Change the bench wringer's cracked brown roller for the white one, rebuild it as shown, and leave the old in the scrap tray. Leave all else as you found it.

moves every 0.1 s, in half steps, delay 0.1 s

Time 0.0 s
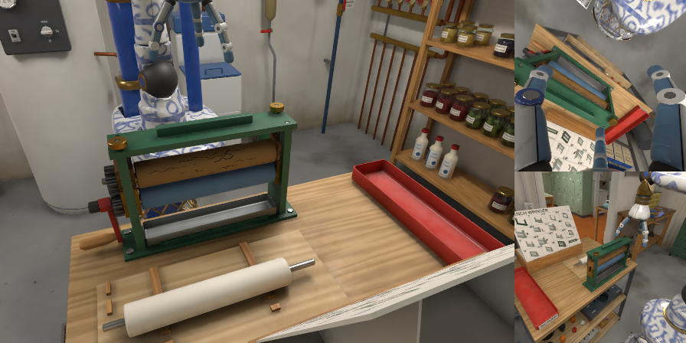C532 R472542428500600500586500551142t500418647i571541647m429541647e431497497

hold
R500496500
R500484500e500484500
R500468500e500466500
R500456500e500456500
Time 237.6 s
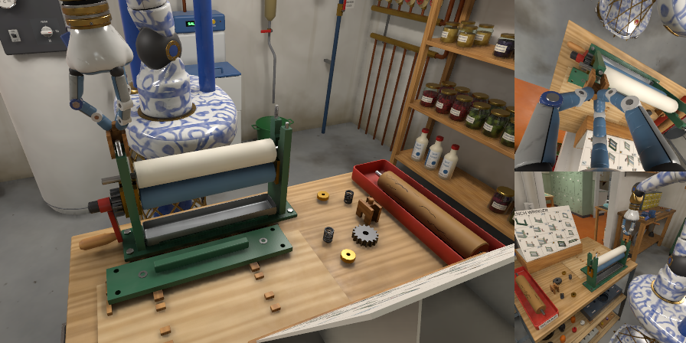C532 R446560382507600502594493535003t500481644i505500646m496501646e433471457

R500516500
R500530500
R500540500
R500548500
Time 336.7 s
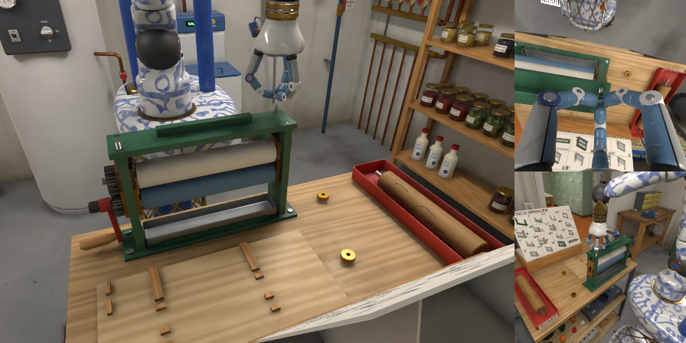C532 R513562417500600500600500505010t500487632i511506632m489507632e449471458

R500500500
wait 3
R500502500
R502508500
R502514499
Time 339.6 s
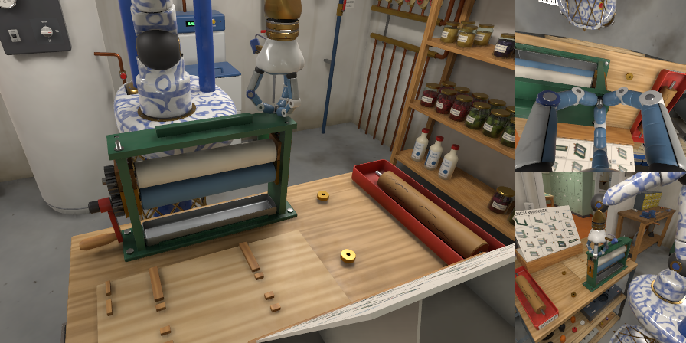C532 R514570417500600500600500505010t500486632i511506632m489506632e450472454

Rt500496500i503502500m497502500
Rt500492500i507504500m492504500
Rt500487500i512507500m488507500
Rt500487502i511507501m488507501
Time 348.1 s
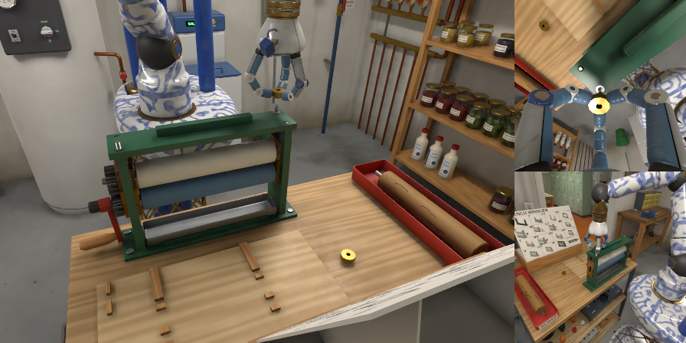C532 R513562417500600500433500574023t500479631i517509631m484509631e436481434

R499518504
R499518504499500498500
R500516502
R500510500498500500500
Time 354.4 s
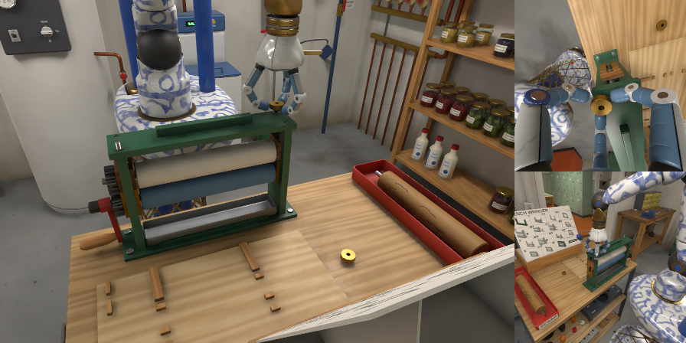C532 R514569417500600500472500404034t500475631i522512632m478513632e452472458

R500498500500394500500
R500500500500392500500e491502487
R500500498502394500500
R498500500502394500500
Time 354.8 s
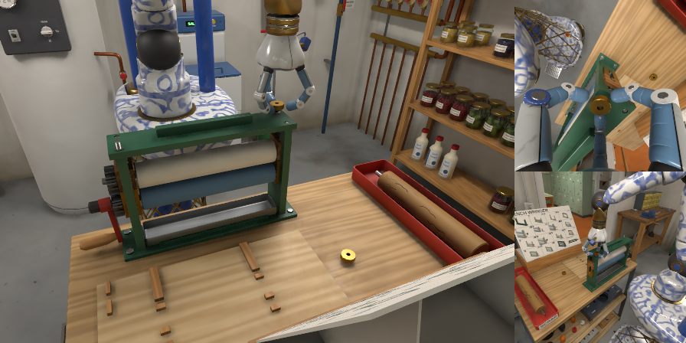C532 R514569417500600500550500414035t500474632i522512632m478513632e450472456

R500500500500394500500
R500498500500394500500
R500498500502394500500
R500500500502394500500
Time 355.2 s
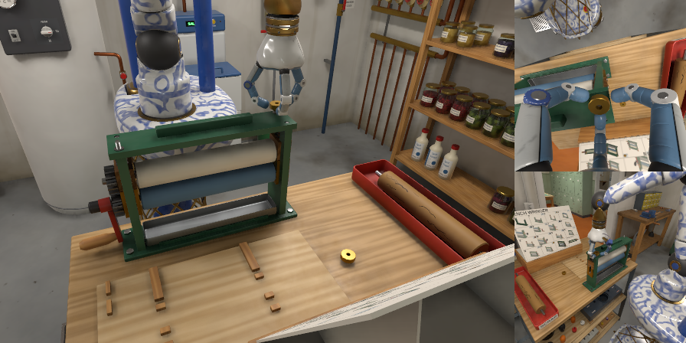C532 R514568417500600500597500476035t500474632i522512632m478513632e449472454

R500500500500392500500e488504481
R500500500500392500500
R498500500500394500500
R500500500500394500500
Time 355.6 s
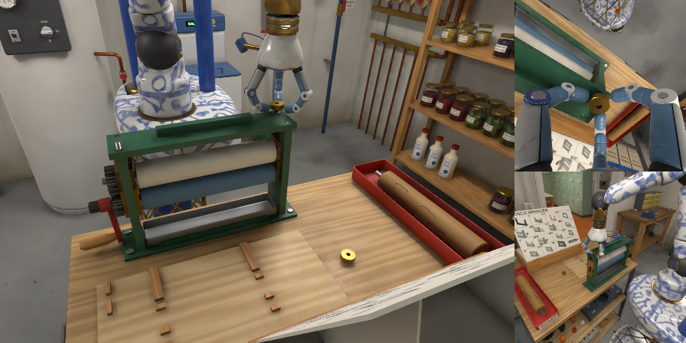C532 R514568417500600500584500554035t500474632i522512632m478513632e447473451

R500500500500394500500
R500500500500394500500e480514464
R500500500502394500500
R498500500502394500500
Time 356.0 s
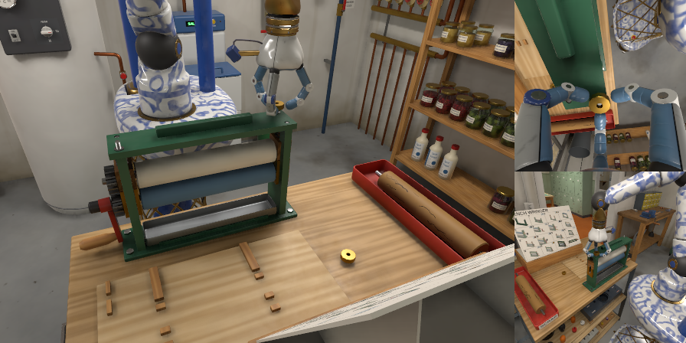C532 R514568417500600500509500600035t500474632i522512632m478513633e442476442

R500500500500394500500
R500500500500398500500
R500500500500414500500
R500500500500436500500
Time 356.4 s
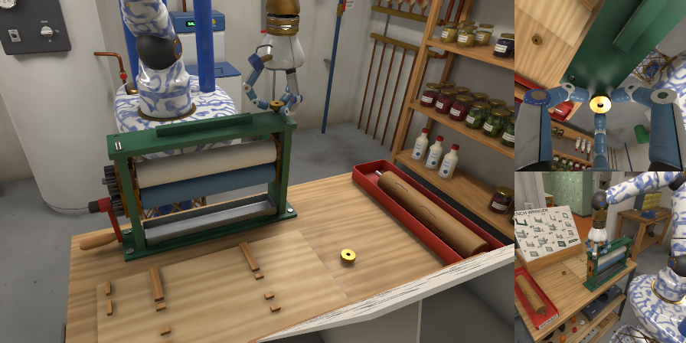C532 R514568417500600500443500582035t500474632i522512632m478513633e438480435

R500500500500466500500
hold
hold
hold
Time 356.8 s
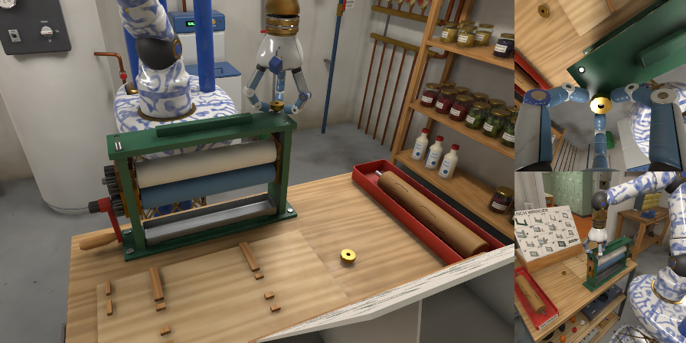C532 R514568417500600500421500561035t500474632i522512632m478513633e436483431

Rt500505500i496498501m504498500
R500500500500502500500
R500498502500512500500t500505500i496498500m504498500
R500498502500526500500t500503500i500501500m504497500
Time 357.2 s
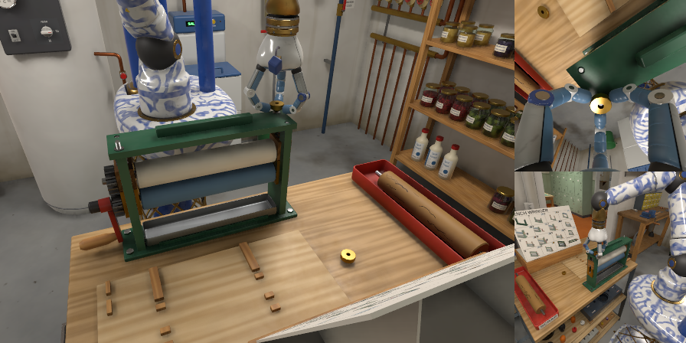C532 R513568417500600500422500563028t500478632i520511633m481511633e436483431

R500500500500548500500t500498500i500501499m504497500
R500500500500570500500m504497500
R500500500500588500500t500502499i495497498m503498498
R500498500498598500500t500509496i489493494m510494493
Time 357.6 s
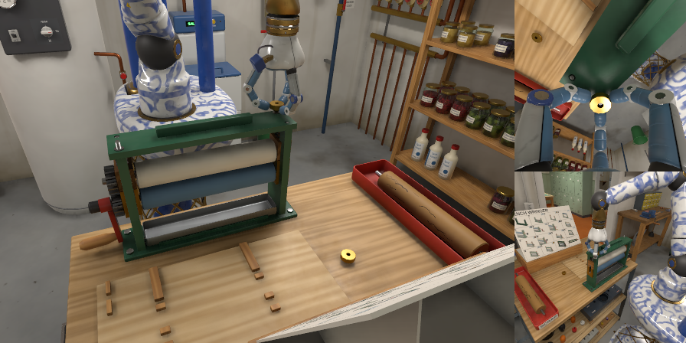C532 R513568417500600500464500593027t500477633i519511632m484510633e440478438

R500498498498600500500t500513493i483490489m515490488
R500498500500602500500t500513492i483490488m516489487
R500498500500602500500
R498498500500602500500t500513492i485490489m515490488
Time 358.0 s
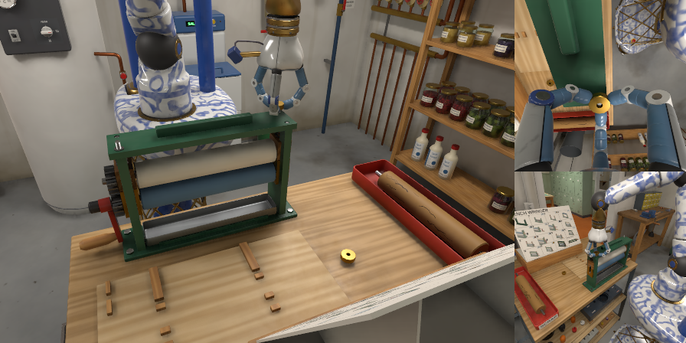C532 R514569417500600500530500595023t500479632i517511632m485509632e443475445

R498496500498602500500
R498496501500602500500
R498498501500602500500
R498498501500602500500
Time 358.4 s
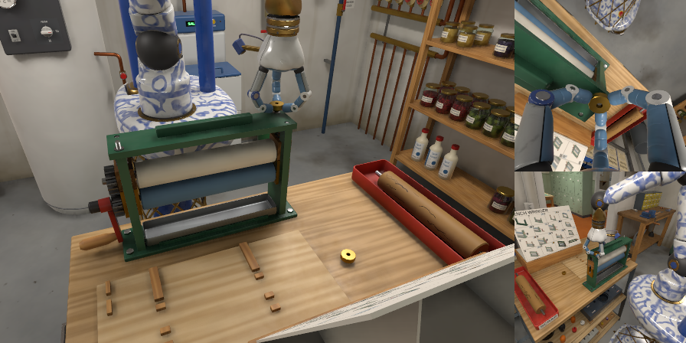C532 R514569417500600500588500547023t500479632i516511632m485510632e447473451

R499496504498602500500
R499496504498602500500
R499496504500602500500
R499496504500602500500
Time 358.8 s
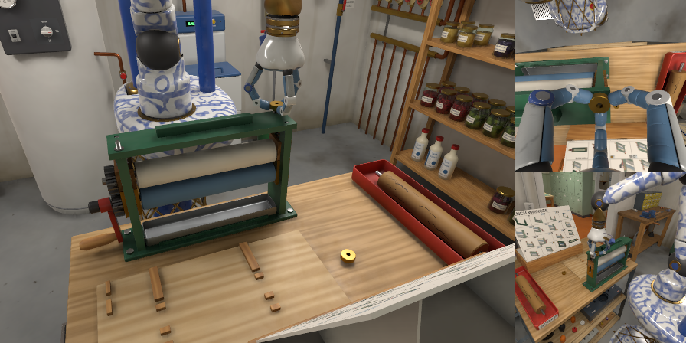C532 R514569417500600500596500472023t500479632i516511632m485510632e449472454

R499496504500602500500
R501496506498602500500
R501496506498602500500
R502496507500602500500
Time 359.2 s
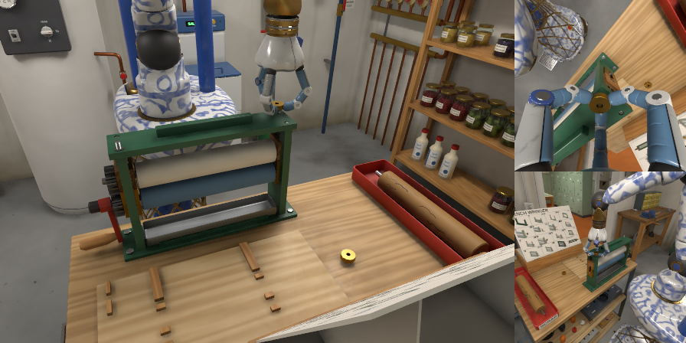C532 R513569417500600500549500413023t500479632i516511632m485510632e451472456

R503496505500602500500
R503496505498602500500
R503496505498602500500i487488489m515489488
R503496505500602500500
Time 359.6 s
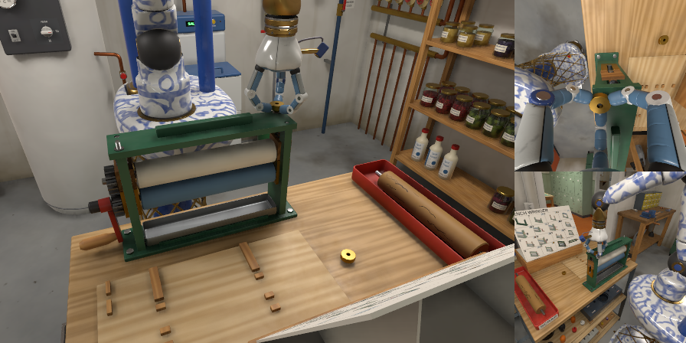C532 R513569417500600500474500404023t500479632i516512632m485510632e452472458

R505496503500602500500
R505496503498602500500
R505496503498602500500
R505496503500600500500
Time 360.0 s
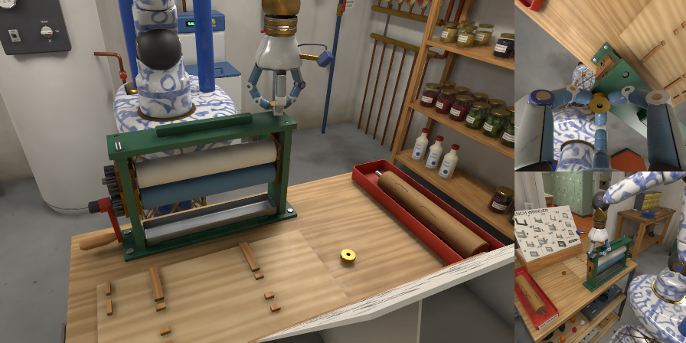C532 R513569417500600500414500450023t500480632i517511632m485510632e452471459

R506496501500584500500
R504496501500562502500
R504496501500534502500
hold
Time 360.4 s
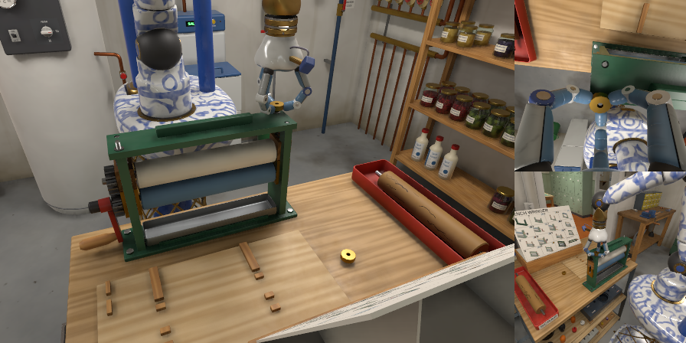C532 R513569417500600501400500505023t500480632i517511632m485510632e453471460

hold
Rt500509494i489491492m511491491
R504496499498492500500t500503498i496497497m504497497
R504496499498474500500t500499500i500500501m500500501
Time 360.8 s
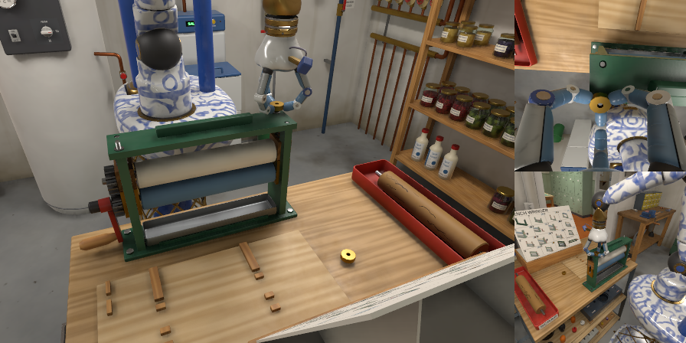C532 R513569417500600500400500505024t500479632i517512632m485510633e453471460

R504498501500452500500i501500500m499500500e496500491
R502498500502424500500t500498500i501500499m499500499
R500500500502402500500t500497500i501499499m499501499
R500500500500394500500t500495500i504501499m496503499
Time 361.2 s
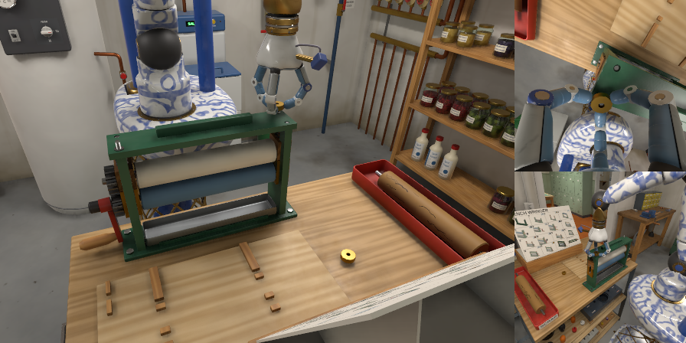C532 R514568417500600500407500463028t500478632i519514633m482511633e452471459

R500500500500392500500t500497500i504500500m496503499
R500500500500392500500m496502499
R500500500500392500500
R500500500500394500500i500499500m499500500
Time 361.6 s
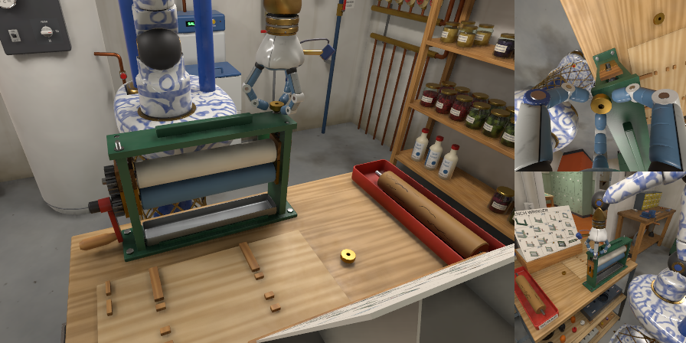C532 R514568417500600500473500404036t500474632i523514632m477514632e452471458

R500500500501394502500
R500500500501394502500
R499500498500394500500e491502487
R498500500500394500500
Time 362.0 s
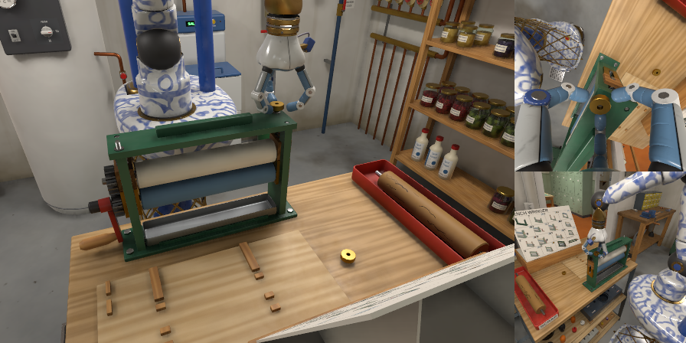C532 R514569417500600500542500409036t500474632i523513632m477514632e451472457

R500500500502394500500
R502500500502394500500
R500500500500394500500
R498500500500394500500
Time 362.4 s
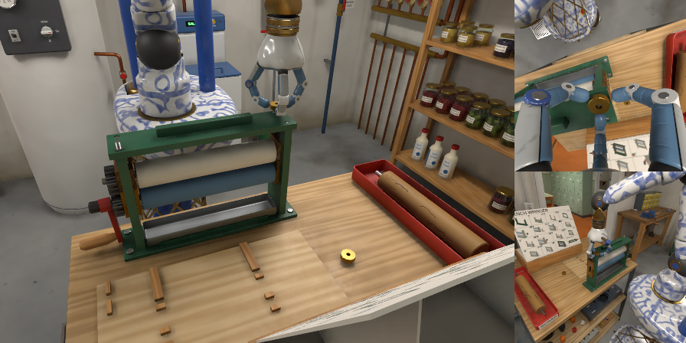C532 R514569417500600500594500467036t500474632i523513632m477514632e450472455

R500500500502392500500
R500500500502392500500
R500500500500394500500e486506480
R500500500500394500500
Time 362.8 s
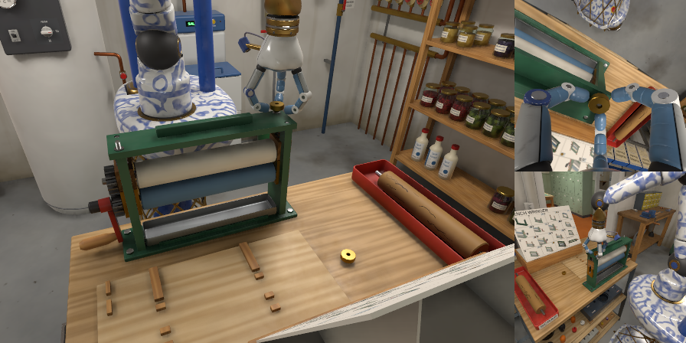C532 R514569417500600500584500555036t500474632i523513632m477514632e447473451

R500498500500394500500
R500500500500394500500
R500500502500394500500
R498500500502394500500e477516459
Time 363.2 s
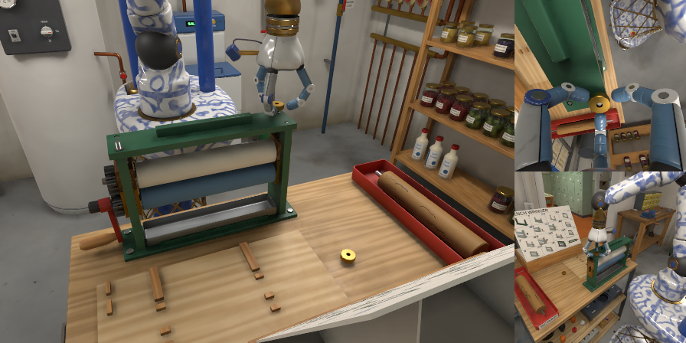C532 R514568417500600500518500598036t500474632i523513632m477514632e444475446

R500500500502394500500
R500500500500394500500
R500500500500398500500
R500500500500414500500
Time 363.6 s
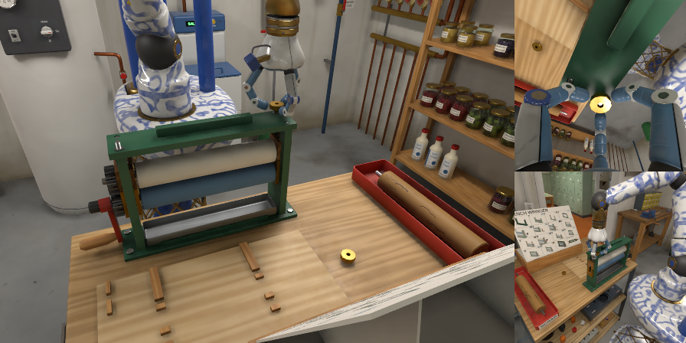C532 R514568417500600500442500582036t500474632i523513632m477514632e439479436

R500502498500436500500
R500502500500466500500
R500500502
hold
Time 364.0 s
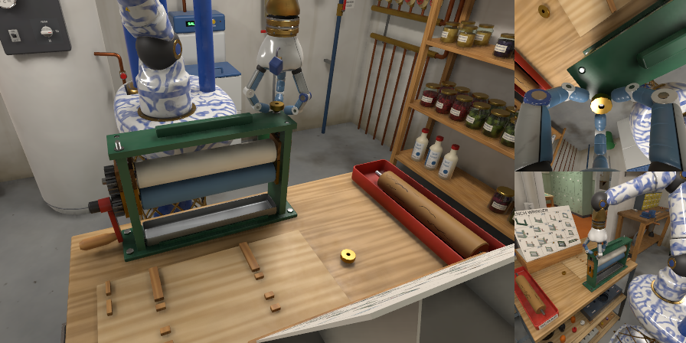C532 R514569417500600500421500561036t500474632i523513632m477514632e437482431

hold
Rt500503500i498499500m502499500
R500500500500502500500t500505500i496498500m504498500
R500500500500512500500m504497500
R500498500500526500500t500503500i496498500m504497500
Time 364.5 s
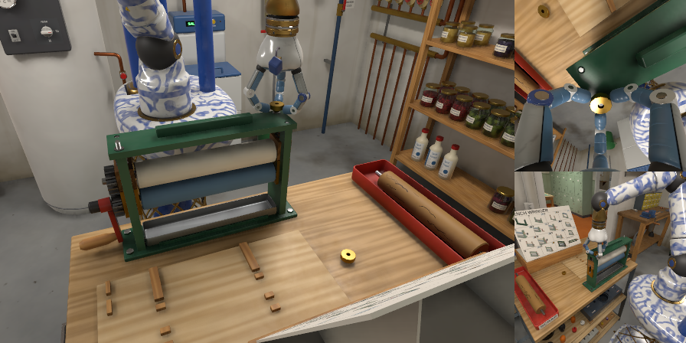C532 R514569417500600500422500562030t500478632i520512632m479512632e437482432

R500498500500548500500t500498500i500501500m504497500
R500500500500570500500i501501500m504498500
R500500502500586500500t500499500i499500500m501500500
R500498500498598500500t500505498i492495496m506496496
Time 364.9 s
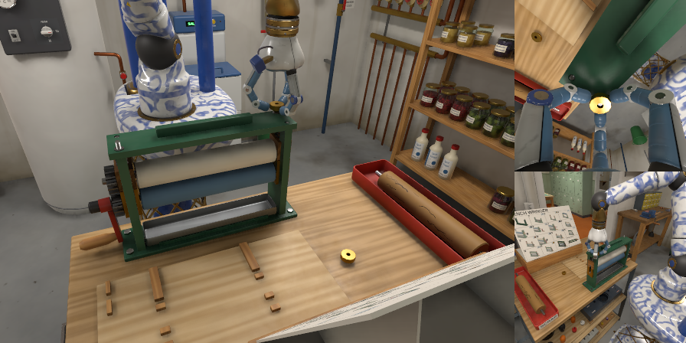C532 R514569417500600500463500593028t500476632i520512633m483510633e440478439

R500498498498602500500t500511495i485491491m512492491
R500498500500602500500t500514492i483490487m516490487
R500498500500602500500i483491488m515491488
R500498500500602500500i484492489
